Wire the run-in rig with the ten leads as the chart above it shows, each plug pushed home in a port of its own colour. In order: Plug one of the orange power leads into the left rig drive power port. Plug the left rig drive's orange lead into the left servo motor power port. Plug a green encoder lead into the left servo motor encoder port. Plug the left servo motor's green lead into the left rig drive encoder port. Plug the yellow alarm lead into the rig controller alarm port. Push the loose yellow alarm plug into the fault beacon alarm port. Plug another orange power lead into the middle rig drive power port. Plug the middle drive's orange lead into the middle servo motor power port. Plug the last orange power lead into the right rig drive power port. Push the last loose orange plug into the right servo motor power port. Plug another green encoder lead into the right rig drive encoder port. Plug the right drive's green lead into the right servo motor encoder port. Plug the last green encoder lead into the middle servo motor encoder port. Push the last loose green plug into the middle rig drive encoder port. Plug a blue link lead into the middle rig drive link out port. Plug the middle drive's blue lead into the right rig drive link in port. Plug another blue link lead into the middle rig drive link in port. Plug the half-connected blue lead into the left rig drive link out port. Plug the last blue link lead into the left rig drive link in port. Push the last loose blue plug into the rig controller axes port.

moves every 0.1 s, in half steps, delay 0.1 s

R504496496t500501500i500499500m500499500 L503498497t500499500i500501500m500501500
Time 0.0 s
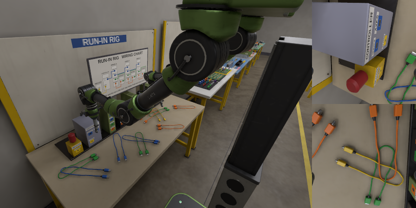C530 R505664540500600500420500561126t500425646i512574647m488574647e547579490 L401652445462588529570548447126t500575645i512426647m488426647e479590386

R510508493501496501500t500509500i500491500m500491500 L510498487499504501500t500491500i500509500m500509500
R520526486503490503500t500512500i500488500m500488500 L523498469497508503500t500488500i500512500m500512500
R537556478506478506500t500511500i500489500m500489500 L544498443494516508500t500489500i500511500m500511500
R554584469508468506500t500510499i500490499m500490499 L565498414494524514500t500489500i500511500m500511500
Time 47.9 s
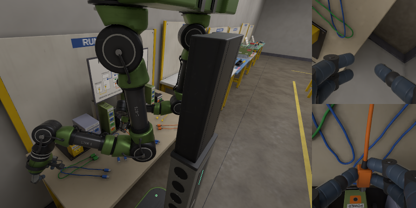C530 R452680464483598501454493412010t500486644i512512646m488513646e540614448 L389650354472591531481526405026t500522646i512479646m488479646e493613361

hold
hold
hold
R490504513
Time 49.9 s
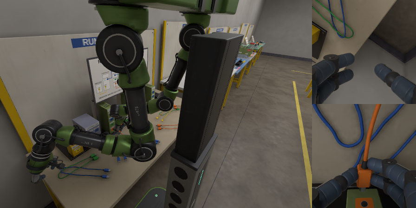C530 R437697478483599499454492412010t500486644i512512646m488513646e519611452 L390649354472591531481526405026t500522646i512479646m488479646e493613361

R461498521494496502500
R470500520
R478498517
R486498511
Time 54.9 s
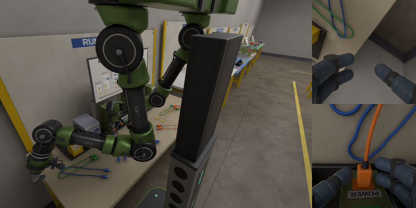C530 R428696484482598496456488411028t500477646i512522647m488522647e510608455 L390649354472591531481526405026t500522646i512479646m488479646e493613361

R549444466500502500500
R565428454503508498500
R577414443505516496500
R582406439508522494500
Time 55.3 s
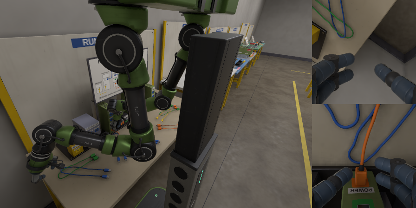C530 R435687479482598497454489412028t500477646i512522647m488522647e522612451 L390649354472591531481526405026t500522646i512479646m488479646e493613361

R577408440508526494500
R566422451508524494500
R551440462506518495500
R532462476
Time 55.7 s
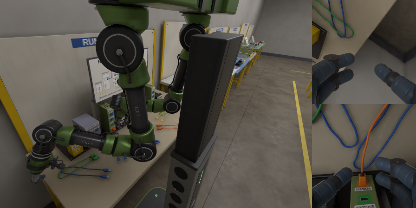C530 R447674470485599504443494418028t500477646i512522647m488522647e532614449 L390649354472591531481526405026t500522646i512479646m488479646e493613361

R518480487502506499500
hold
hold
hold
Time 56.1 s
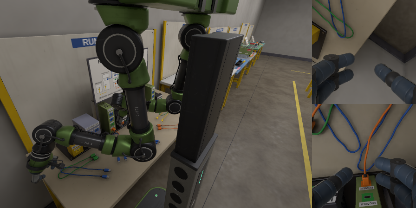C530 R449671468486599506440496420028t500477646i512522647m488522647e533614448 L390649354472591531481526405026t500522646i512479646m488479646e493613361

R517494512500502500500 L506502518498506501500i500499500m500499500
R535490527501506502500 L508508541494512502500
R560482547502510506500 L512514573490522503500
R581476565502514509500 L515520601485530504500
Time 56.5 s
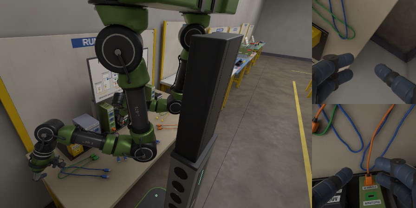C530 R453669471485599506438496421028t500477646i512522647m488522647e537614448 L390651359473592530476523406026t500522646i512479647m488479647e494613360

R598470582503516510500 L523526625482538503500
R608466594503520510500 L531532639482544503500
R611464602504520512500 L548538639482548503500
R607462607504522512500 L565542631482548503500
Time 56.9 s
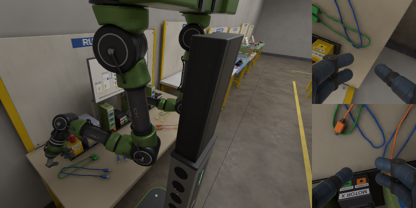C530 R468664485480598509431492428028t500477646i512522647m488522647e551614446 L394655379477594526456514411026t500522646i512479647m488479647e496613354

R604460610504520512500 L587546617484548502500
R602460614502522513500 L602548604484550502500
R600460615502520513500 L608552599486550501500
R603460615502522513500 L607554600484550499500
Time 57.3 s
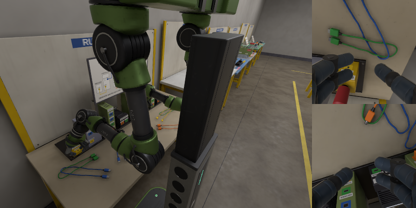C530 R484658502474596511425487436028t500477646i512522647m488522647e558613439 L408663396482596522434505425027t500522646i512479647m488479647e497611344

R607462610502520513500 L600556605486550498500
R613466605501522512500 L594560610485550496500
R622472596501520512500 L590560615486550495500
R627476587500520513500 L588560614488550494500
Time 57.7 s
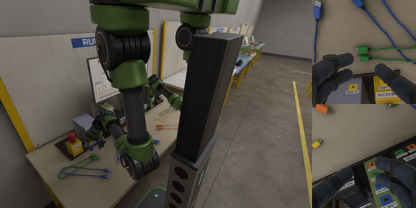C530 R501653519469594514419481444028t500477646i512522647m488522647e555613433 L423672413488598517417499445027t500522646i512479647m488479647e490612340

R628482574500520513500 L584556610490548493500
R621484565501518512500 L577552600491544494500
R601486552502514509500 L564542582494536495500
R577488540502512506500 L548532561495528496500
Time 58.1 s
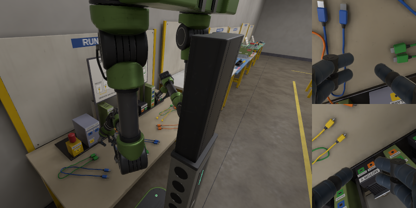C530 R519650530463591517416475452028t500477646i512522647m488522647e549613431 L436680429494599513406499466027t500522646i512479647m488479647e482614347

R548492524 L530520537498518497500
hold
R510498503500502500500
hold
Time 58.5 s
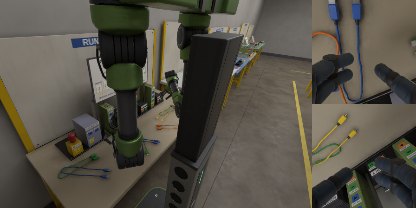C530 R525649533463591518415474455028t500477646i512522647m488522647e547613432 L439683434496599512403500474027t500522646i512479647m488479647e480614350

hold
hold
hold
hold
L500498497
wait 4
B500494500
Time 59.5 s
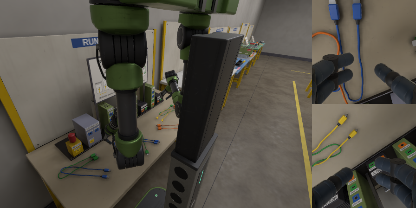C530 R525650533463591518415474455028t500477646i512522647m488522647e547613433 L439683434497599512403500474027t500522646i512479647m488479647e481614349

B500483500
B500470500
B500460501
B500450501
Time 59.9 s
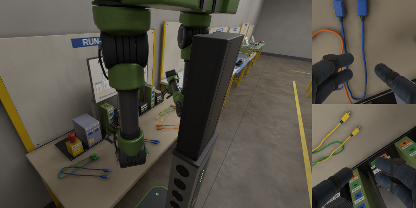C530 R529649539463591519414475455028t500477646i512522647m488522647e553613441 L443683439497599513403500474027t500522646i512479647m488479647e487614358

L506498505 B500443501
B500439500
B499438500
B499439500
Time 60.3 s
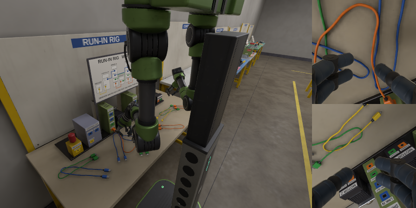C530 R544650559463591518415474455028t500477646i512522647m488522647e568613461 L458683459497599512403500474027t500522646i512479647m488479647e502614377

B500443501
B500450501
B500458501
B500469500
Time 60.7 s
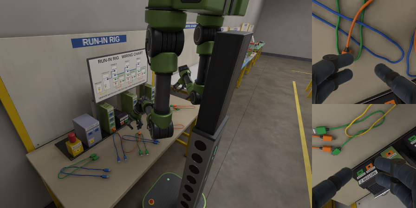C530 R558650577462591518415474455028t500477646i512522647m488522647e580613477 L472683477496599512404500474027t500522646i512479647m488479647e514614394

B500481500
hold
hold
hold
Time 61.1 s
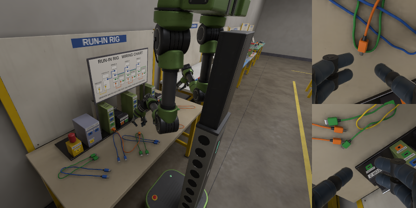C530 R561650583463591518415474455028t500477646i512522647m488522647e583613481 L476683483496599512404500473027t500522646i512479647m488479647e517614398

hold
hold
hold
hold
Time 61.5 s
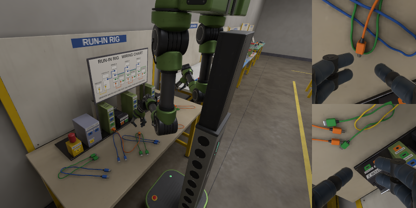C530 R561649582463591518415474455028t500477646i512522647m488522647e583613481 L475683482497599512404500474027t500522646i512479647m488479647e517614398

hold
hold
hold
hold
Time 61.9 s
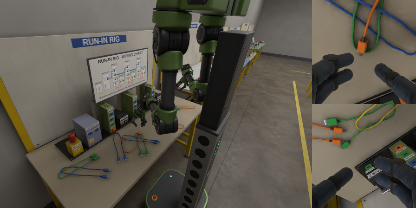C530 R561650582463591518415474455028t500477646i512522647m488522647e583613481 L476683482496599512404500474027t500522646i512479647m488479647e517614398

hold
hold
L503520500
L501540502
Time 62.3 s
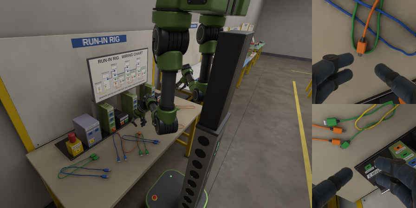C530 R561650582463591518415474455028t500477646i512522647m488522647e583613481 L476683482497599512404500474027t500522646i512479647m488479647e517614398

L501556502
L501558502
L501542502
L502524499
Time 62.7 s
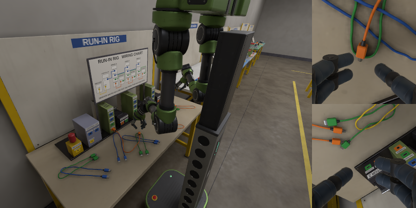C530 R561649582463591518415474455028t500477646i512522647m488522647e583613481 L476691483497599512404500474027t500522646i512479647m488479647e517614400

L502510499500500500500
hold
hold
hold
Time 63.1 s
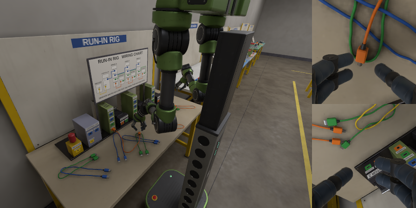C530 R561650582463591518415474455028t500477646i512522647m488522647e583613481 L476693483497599512404500474027t500522646i512479647m488479647e516614401

L504516502496508505500t500502500i500498500m500498500
L506534505494512512500
L508550507492516516500i500499500m500499500
L508554507493514515500
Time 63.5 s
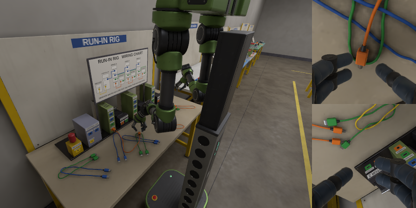C530 R561649582463591518415474455028t500477646i512522647m488522647e583613481 L476697483493599510403495478030t500524646i512477647m488477647e516614402

L504550505
L503544500t500496500i500504500m500504500
L502530499t500495500i500505500m500505500
L502518499t500495500i500505500m500505500
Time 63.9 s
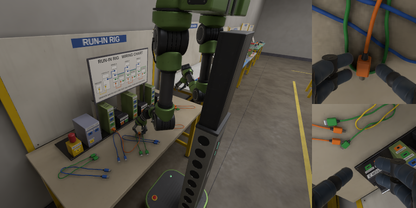C530 R561650582463591518415474455028t500477646i512522647m488522647e583613481 L477705484489599508402491482024t500521646i512480647m488480647e515614406

Lt500495500i500505500m500505500
Lt500495500i500505500m500505500
Lt500495500i500505500m500505500
Lt500500499i500505500m500501500
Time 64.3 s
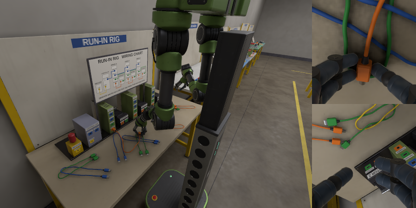C530 R561650582463591518415474455028t500477646i512522647m488522647e583613481 L477706484489599508402491482015t500517646i512485647m488484647e515614406

Lt500496499i500502499m500503499
L500500497t500490496i500507497m500507497
L500496497t500486495i500509496m500510496
L499482498
